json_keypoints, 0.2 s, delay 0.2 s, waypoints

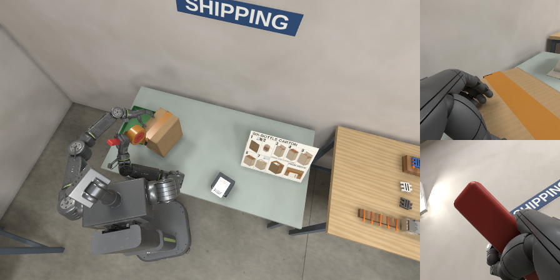R 423 24 1215, 86 41 30, 11 -73 67, 0, tips 2 42 94, 16 27 78, 6 31 69, -7 23 66, -17 26 67. L 579 -123 1016, -41 -48 -78, -61 77 -16, 63, tips 14 -2 104, 18 -77 105, 3 -77 105, -11 -77 102, -23 -78 90. Base. Camera -205 -364 2370, 40 -8 -91, -18 -98 0
{"right": {"points": [319.0, -24.6, 1178.9, 421.4, 31.5, 1208.4, 423.6, 16.8, 1221.8], "thumb": [2.4, 42.0, 94.2], "index": [15.9, 26.5, 77.8], "middle": [5.6, 30.7, 68.6], "ring": [-7.3, 23.0, 65.7], "little": [-16.7, 26.5, 67.2]}, "left": {"points": [627.7, -65.3, 1109.2, 553.5, -91.2, 1009.6, 604.3, -155.0, 1022.5], "thumb": [14.5, -1.5, 104.2], "index": [17.9, -76.9, 105.3], "middle": [3.4, -76.6, 105.1], "ring": [-10.6, -77.3, 101.9], "little": [-23.4, -78.1, 90.1]}, "base": [0.0, 0.0, 0.000]}

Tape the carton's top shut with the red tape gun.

{"right": {"points": [296.4, 1.1, 1144.2, 394.2, 62.7, 1178.0, 394.7, 50.1, 1193.5], "thumb": [10.7, 66.7, 78.6], "index": [15.9, 26.2, 77.5], "middle": [5.5, 26.8, 65.3], "ring": [-6.9, 21.9, 58.7], "little": [-13.6, 23.4, 59.0]}, "left": {"points": [627.5, -68.2, 1101.6, 552.9, -91.9, 1001.6, 602.9, -156.9, 1014.2], "thumb": [2.0, -2.0, 103.2], "index": [17.7, -76.9, 105.1], "middle": [3.3, -76.4, 105.1], "ring": [-12.3, -75.7, 103.2], "little": [-23.5, -79.0, 90.0]}, "base": [0.1, 0.2, 0.000]}
